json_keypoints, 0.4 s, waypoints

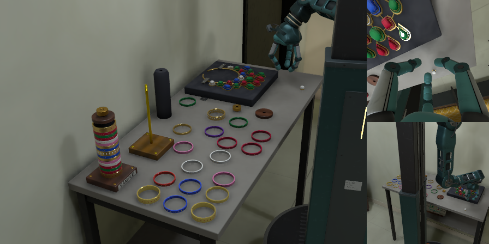R 250 239 78, 0 1 -100, 37 -93 -1, 33, tips 0 -25 152, 21 12 153, -22 13 153. Base. Camera -1338 158 739, 83 25 -49, 26 -96 -5
{"arm": {"points": [250.2, 238.0, 198.1, 239.9, 263.9, 78.4, 259.7, 214.3, 77.9], "thumb": [0.0, -24.9, 152.5], "index": [21.4, 12.4, 152.9], "middle": [-22.0, 12.7, 152.8]}, "base": [0.0, 0.0, 0.000]}

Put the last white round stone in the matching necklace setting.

{"arm": {"points": [226.2, 174.1, 171.4, 220.8, 200.6, 51.5, 232.2, 148.3, 51.3], "thumb": [0.0, -24.8, 152.9], "index": [21.3, 12.4, 153.1], "middle": [-22.2, 13.1, 152.8]}}
